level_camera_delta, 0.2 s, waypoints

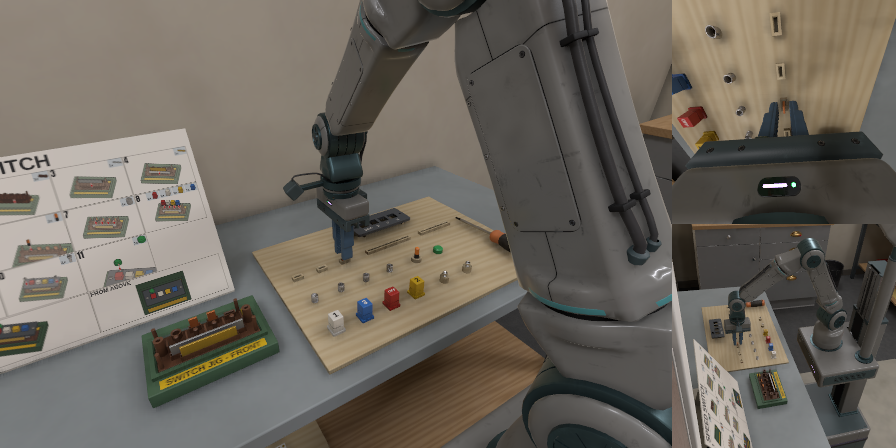R -1 381 571, 0 100 0, -48 0 87, 15. Camera 1270, -2 49 87, 100 4 0

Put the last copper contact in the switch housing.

R500501500500500500485
